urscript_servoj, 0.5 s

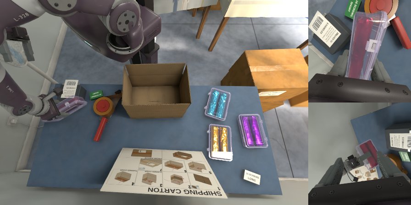R joints 25 5 59 114 -75 -53 -75, 381 -144 323, 53 60 -59, -54 -30 -79, 81. L joints -12 45 33 81 20 29 -22, 424 72 178, -16 -14 -98, 26 95 -18, 51. Torso joints 906. Base. Camera 272 533 825, -24 -25 -94, -68 73 -2
servoj([0.4296, 0.0816, 1.0339, 1.9837, -1.3039, -0.9271, -1.3127]) # right
rq_move(36) # right
servoj([-0.2139, 0.7925, 0.5692, 1.4168, 0.3538, 0.5136, -0.3817]) # left
rq_move(117) # left
set_torso([0.906])
set_base([0.000, 0.000, 0.0000])

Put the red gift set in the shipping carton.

servoj([0.4277, 0.0853, 1.0326, 1.9798, -1.3036, -0.9261, -1.3099]) # right
servoj([-0.2130, 0.7954, 0.5672, 1.4132, 0.3534, 0.5171, -0.3817]) # left
rq_move(136) # left
set_base([-0.049, -0.039, 0.2495])
